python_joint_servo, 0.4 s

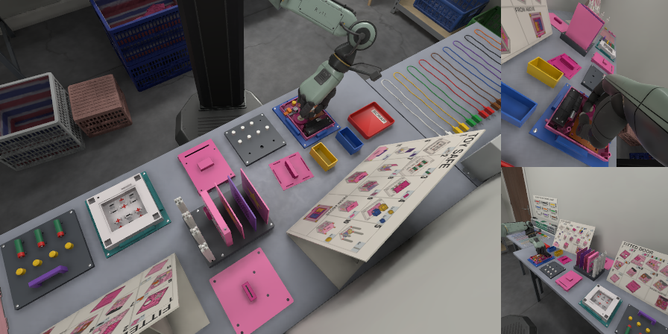R joints -54 20 60 -33 -97 119, 449 311 39, 1 1 -100, 45 -89 0, 0, tips 22 42 129, 25 67 131, 8 54 76, -13 52 68. Torso joints 819. Base. Camera 988 53 770, -45 5 -89, 9 100 1
arm.servo_j([-0.949, 0.350, 1.046, -0.571, -1.693, 2.077])
arm.gripper.move(0.000)
arm.move_thumb(0.022, 0.042, 0.129)
arm.move_index(0.025, 0.067, 0.131)
arm.move_middle(0.008, 0.054, 0.076)
arm.move_ring(-0.013, 0.052, 0.068)
torso.move(0.819)
base.move(0.000, 0.000, 0.000)

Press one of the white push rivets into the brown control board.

arm.servo_j([-0.953, 0.345, 1.042, -0.568, -1.674, 2.093])
arm.move_thumb(0.023, 0.049, 0.126)
arm.move_index(0.026, 0.060, 0.128)
arm.move_middle(0.008, 0.053, 0.077)
